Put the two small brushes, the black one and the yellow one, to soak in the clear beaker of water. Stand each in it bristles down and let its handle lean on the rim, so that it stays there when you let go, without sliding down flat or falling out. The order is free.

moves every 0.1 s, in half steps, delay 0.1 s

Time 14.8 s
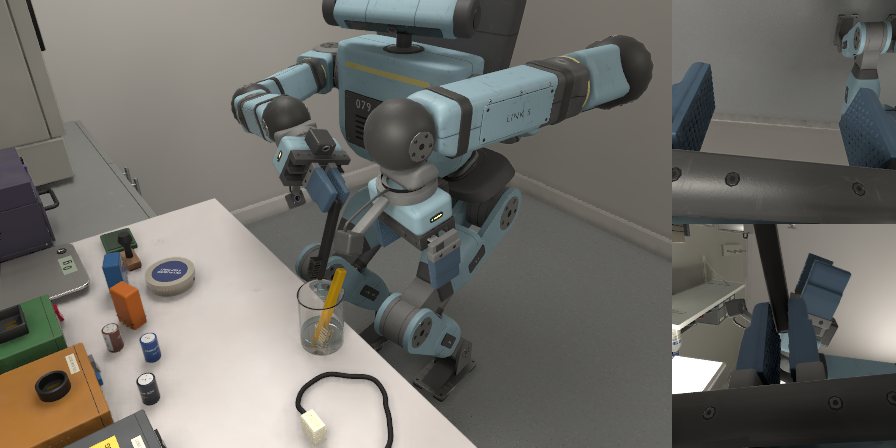C532 R499592412542534416581526552011e452602543 L525600390518597514447498585094e599557442

hold
hold
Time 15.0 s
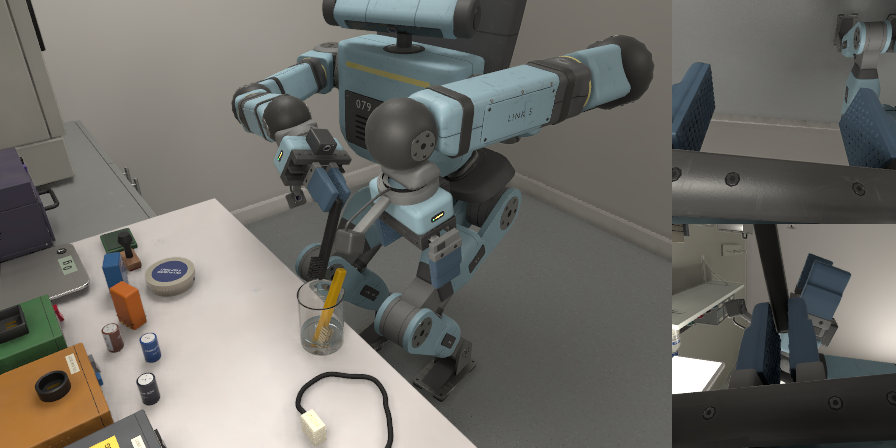C532 R499592412542534416581527552011e452602543 L525600390518597514447498585094e599557442

R495506498499496498500
R492514498499492498500
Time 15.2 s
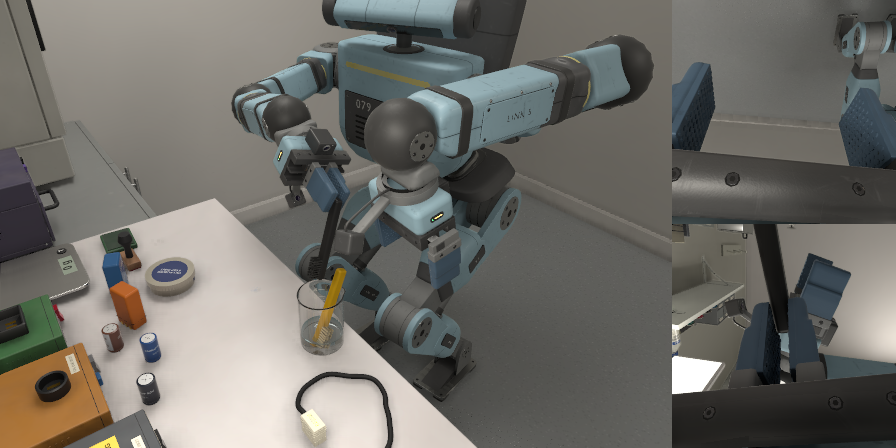C532 R499592412543534416581527552011e452602543 L525600390518597514447498585094e599557442

R492530498498488497500
R495544498498486497500
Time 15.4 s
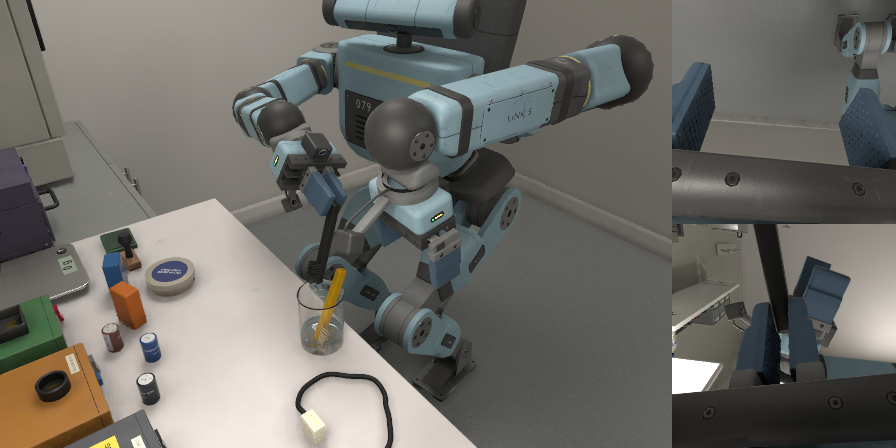C532 R498593412545533417580526554011e452604543 L525600390518597514447498585094e599557442

R490554499
R487558501
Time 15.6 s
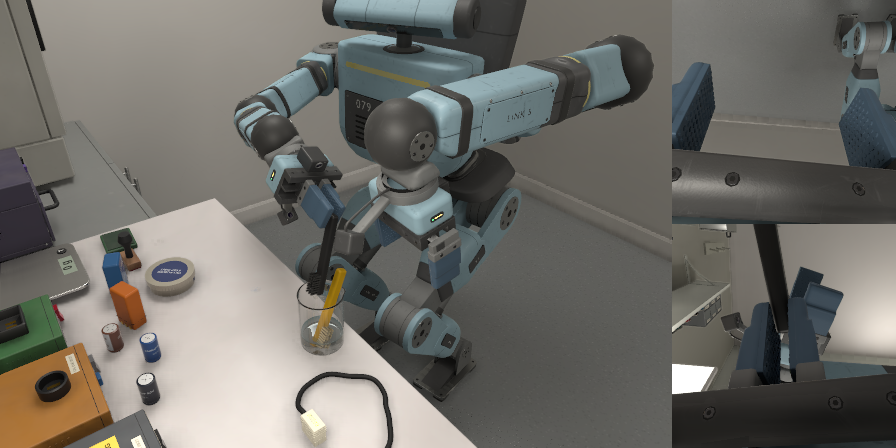C532 R497599412551532420577525559011e453609543 L525600390518597514447498585094e599557442

R489560501500498500500
R496558500
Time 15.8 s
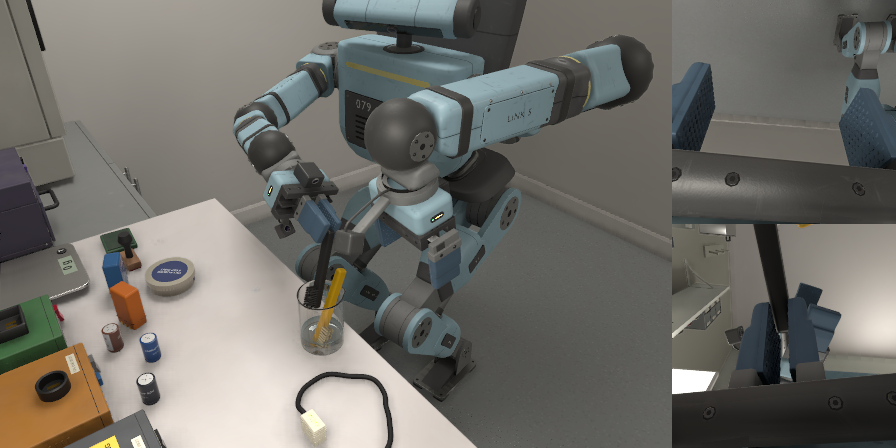C532 R496606412551532420577526559011e452613544 L525600390518597514447498585094e599557442

R500550500
R503542501
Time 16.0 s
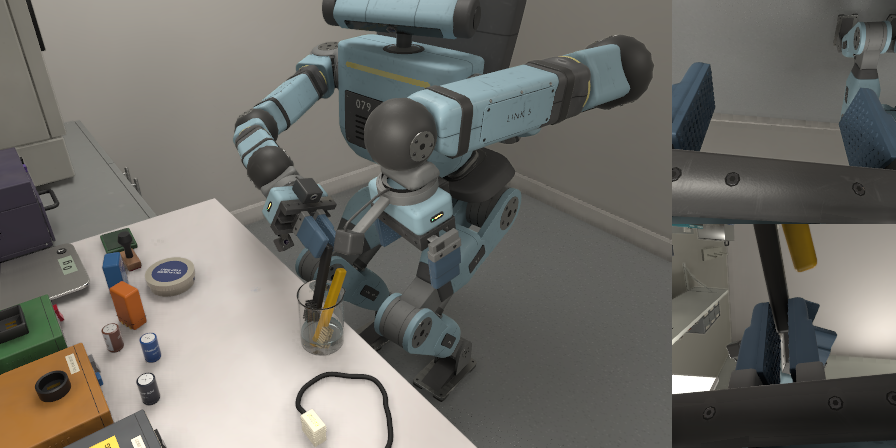C532 R496611412551532420576525559011e451617544 L525600390518597514447498585094e599557442

R500532500
R500524500
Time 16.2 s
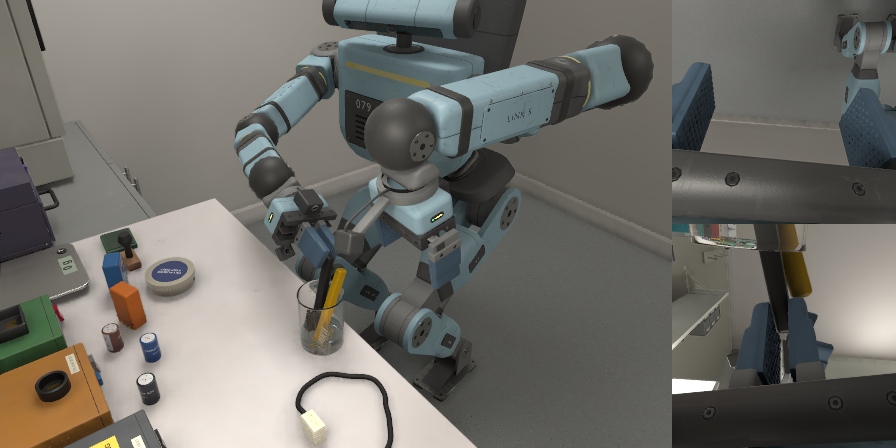C532 R496615412551532420576525559011e451620545 L525600390518597514447498585094e599557442

R500516500
R500508500
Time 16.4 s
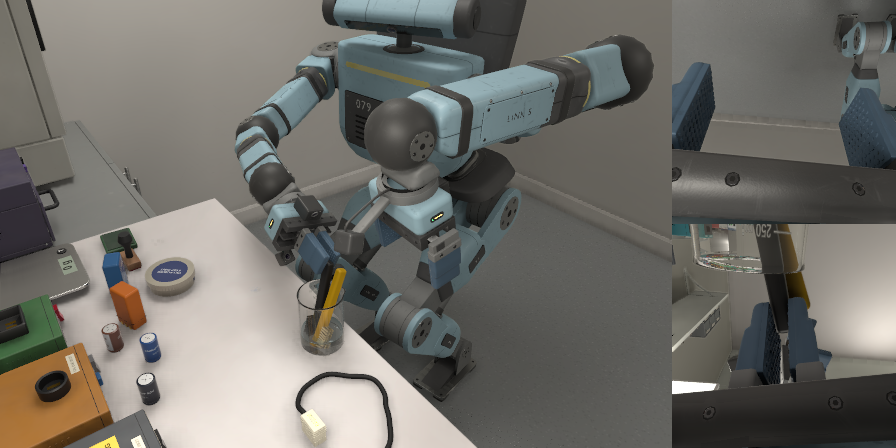C532 R496619412551532420576525559011e452622545 L525600390518597514447498585094e599557442

R500504500
hold
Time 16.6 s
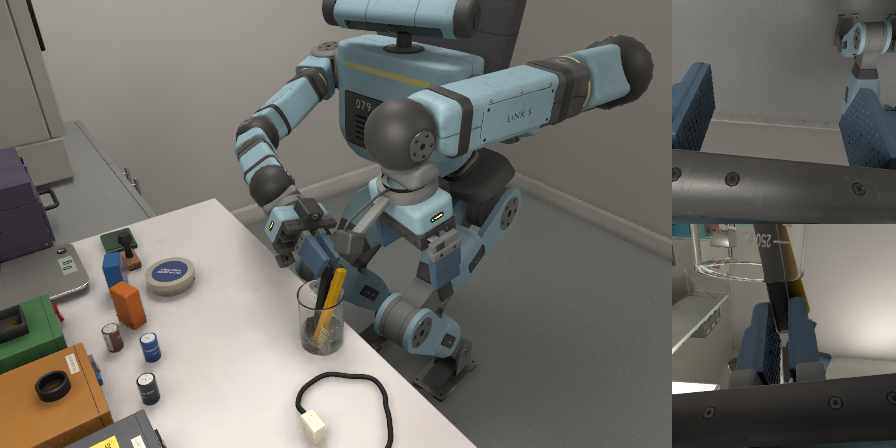C532 R496619412551532420576525559011e452622545 L525600390518597514447498585094e599557442

hold
hold
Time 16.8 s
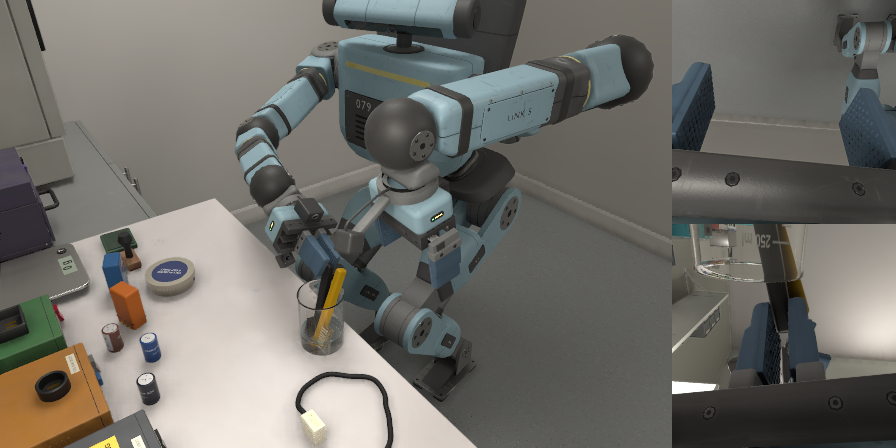C532 R496619412551532420576526559011e452622545 L525600390518597514447498585094e599557442

R500500500500500500513
hold
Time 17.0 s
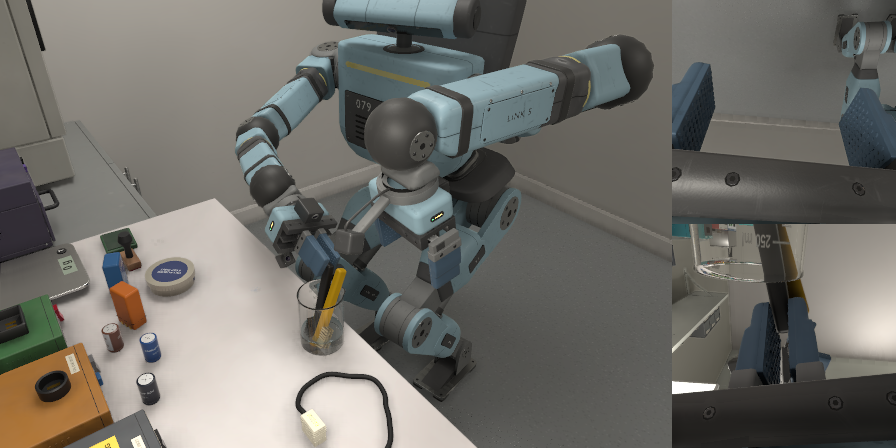C532 R496619412551532420576526559011e452622545 L525600390518597514447498585094e599557442

hold
hold
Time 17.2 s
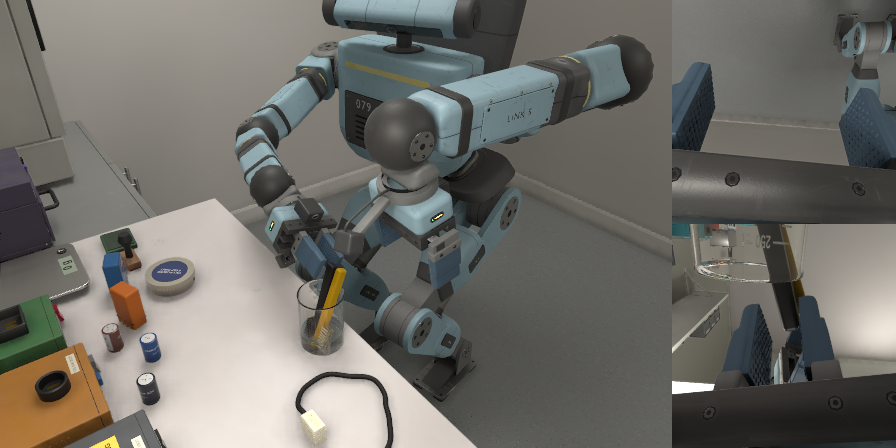C532 R496619412551532420576526559024e451622545 L525600390518597514447498585094e599557442

R501498502
R500492504
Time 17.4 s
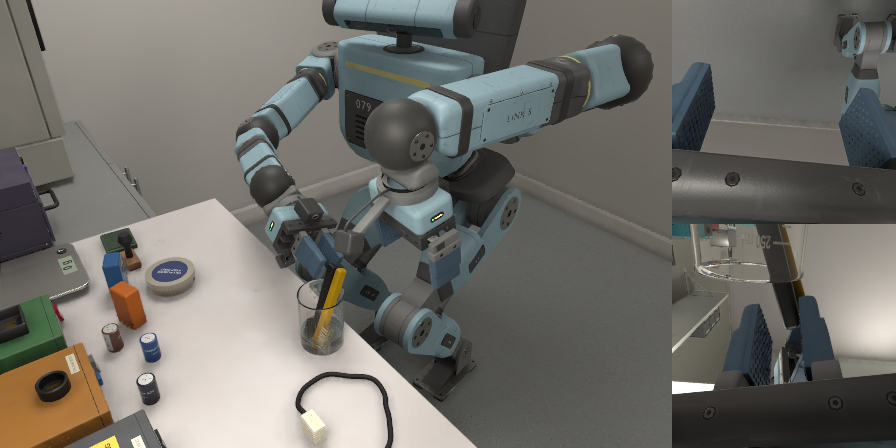C532 R496619412551532420576526559024e451622545 L525600390518597514447498585094e599557442

R497480511
R494464522
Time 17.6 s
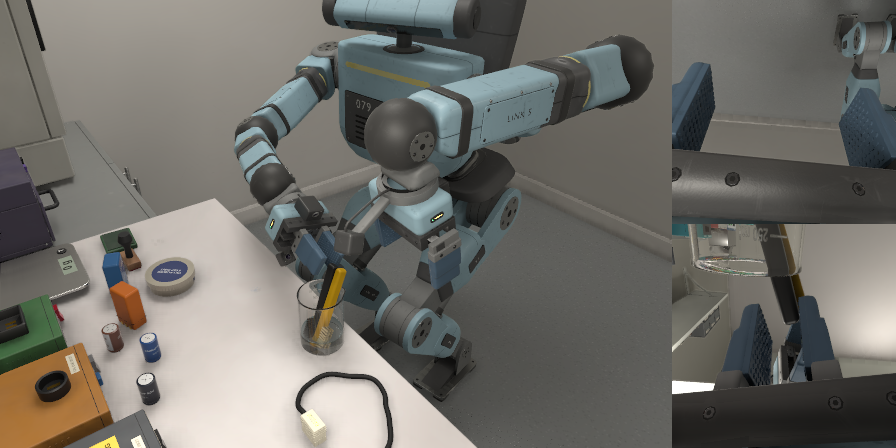C532 R496619412551532420576526559024e451622545 L525600390518597514447498585094e599557441

R491448537
R486436553
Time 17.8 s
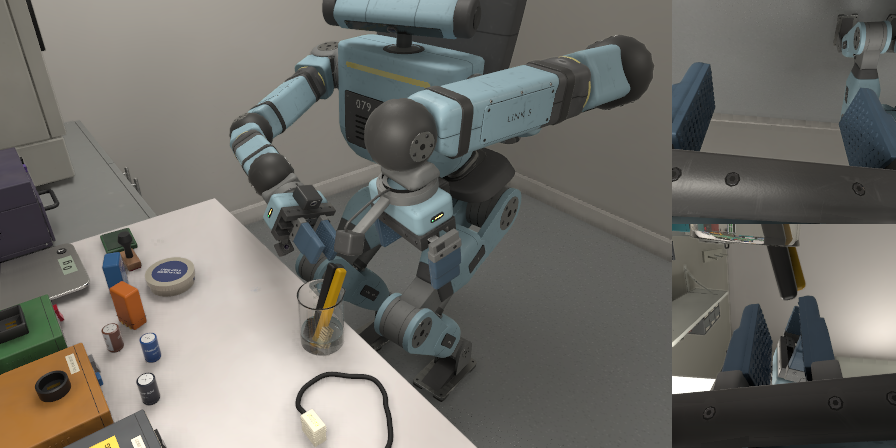C532 R495615414551532420576526559024e448621546 L525600390518597514447498585094e599557442

R482434565500500500540
R479440574502500499540
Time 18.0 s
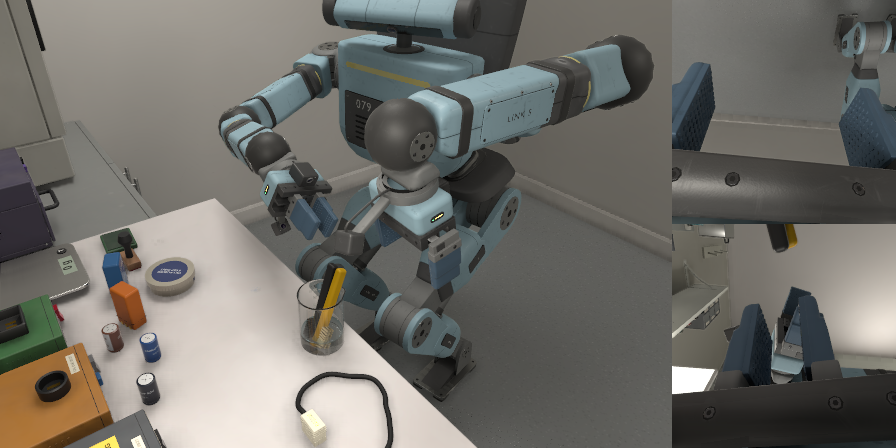C532 R493606422551532420576526559024e441617550 L525600390518597514447498585094e599557441

R479452574502500499540
R482462565500500500540
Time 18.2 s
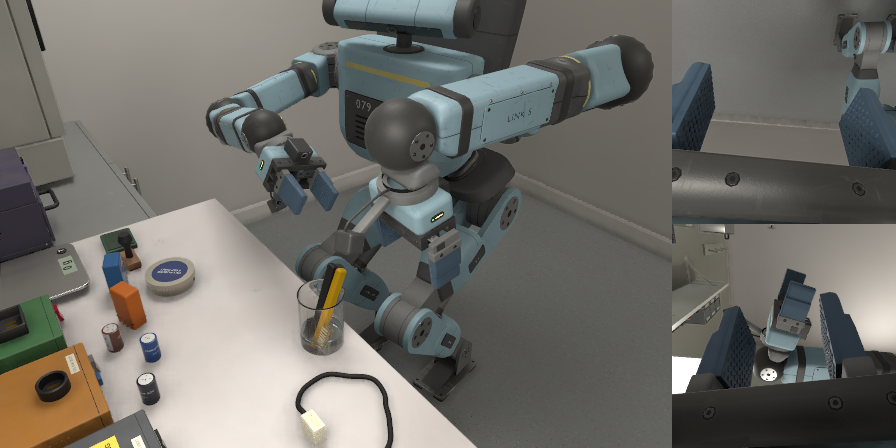C532 R491600430551532420577525559060e433614555 L525600390518597514447498585094e599557442

R486472549500498500531
R492482530
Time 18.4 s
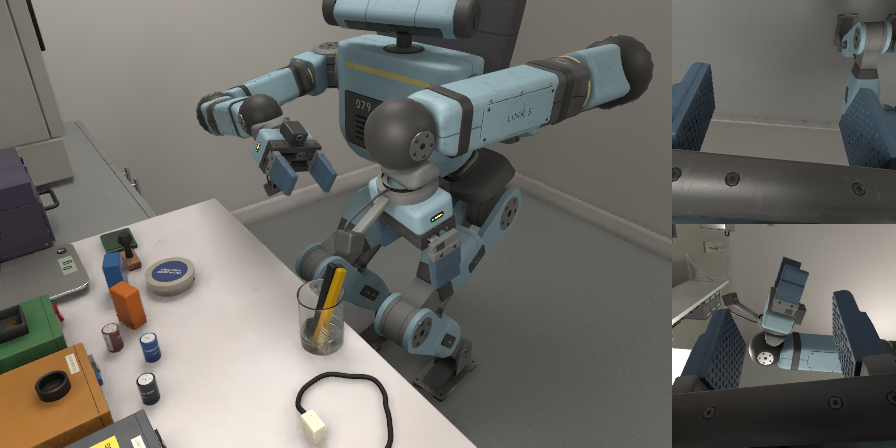C532 R489596437551532420577525559077e427612560 L525600390518597514447498585094e599557442

R495492516
hold
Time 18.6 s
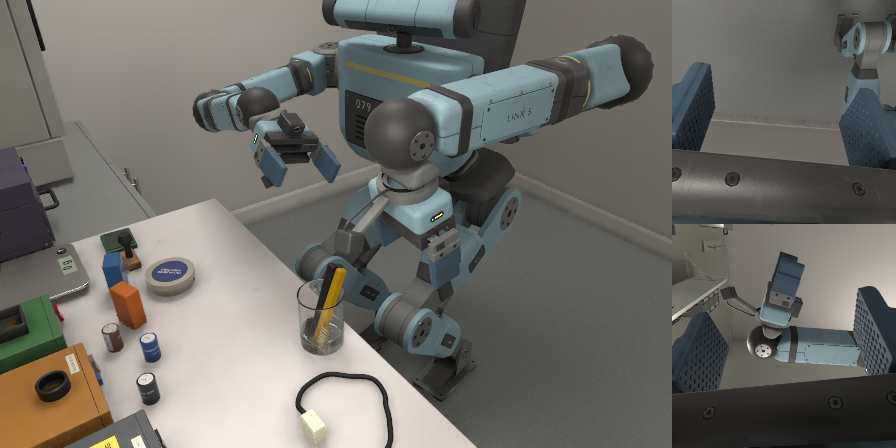C532 R488595440551532420576525559094e424611562 L525600390518597514447498585094e599557441

hold
hold
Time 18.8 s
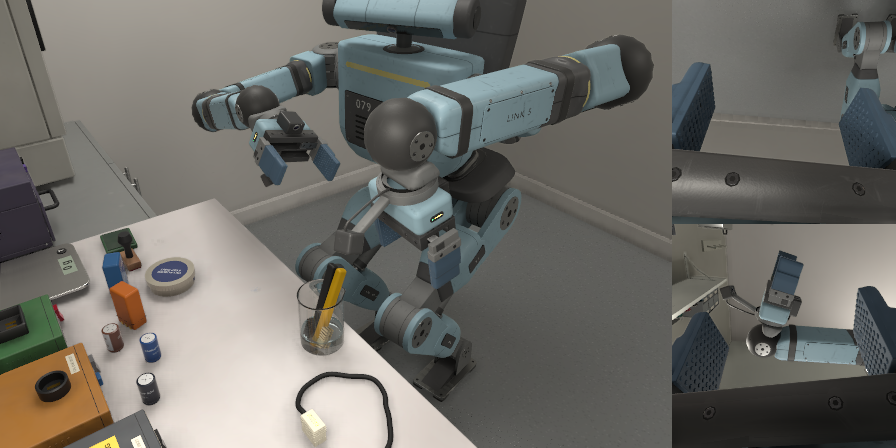C532 R488594440551532420576525559094e423611563 L525600390518597514447498585094e599557442

hold
hold
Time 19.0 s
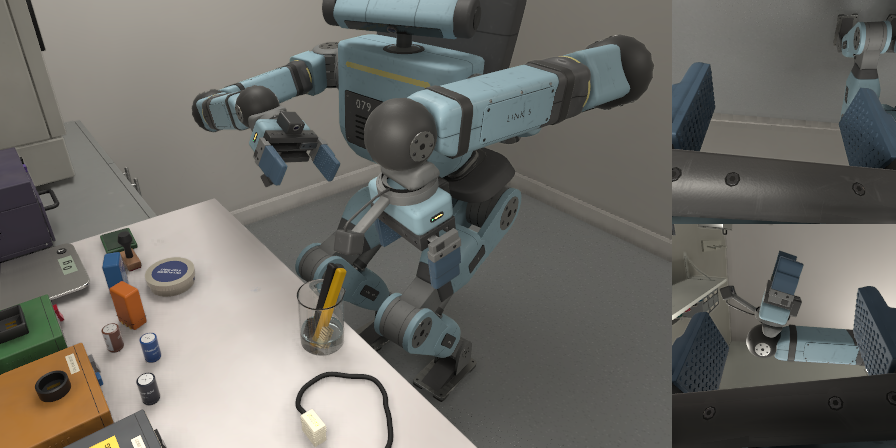C532 R488594440551532420576525559094e423611563 L525600390518597514447498585094e599557442

hold
L500500500
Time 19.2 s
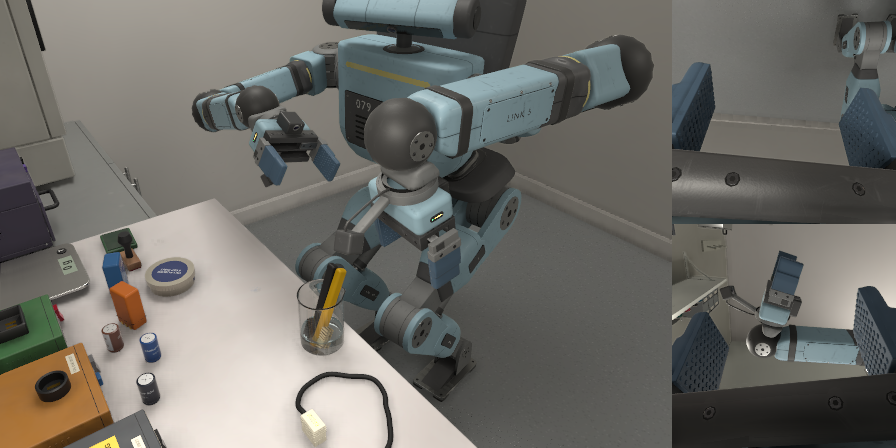C532 R488594440551532420576525559094e423611563 L525600390518597514447498585094e599557442

hold
hold
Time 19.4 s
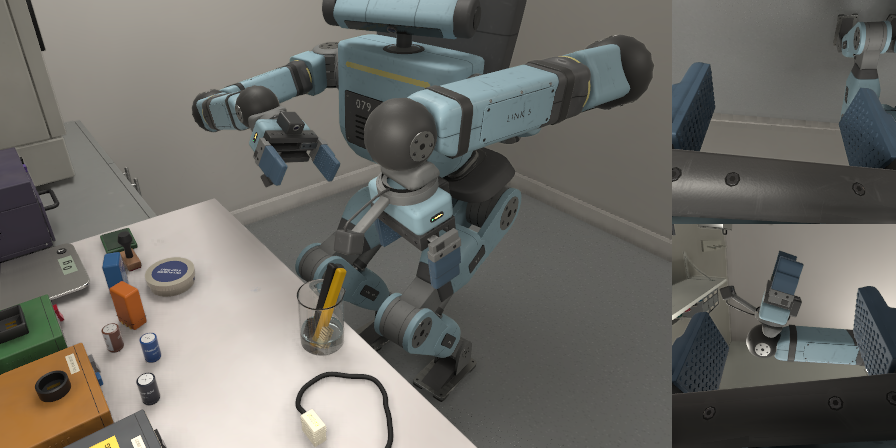C532 R488594440551532420576525559094e423611562 L525600390518597514447498585094e599557442

done
